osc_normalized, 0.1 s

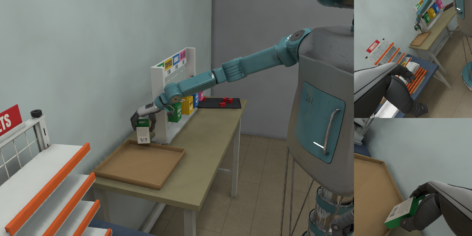R 627 -506 117, 18 -20 -96, 97 -14 21, 56, tips 16 12 125, 24 82 125, 6 83 126. L 273 411 273, 0 0 -100, -71 71 0, 70, tips 15 -4 125, 24 -89 126, 7 -90 126. Base. Camera 650 734 703, -13 -91 -40, -99 16 -4

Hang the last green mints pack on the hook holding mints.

[-0.075, 0.040, 0.089, 0.005, 0.011, -0.104, 0.15, 0.000, 0.000, 0.000, 0.000, 0.000, 0.000, 0.000, 0.000, 0.000, 0.000, 0.000, 0.000, 0.000, 0.000, 0.000, -0.46, 0.000, 0.000, 0.000, 0.000, 0.000, 0.000, 0.000, 0.000, 0.000, 0.000, 0.000, 0.000]
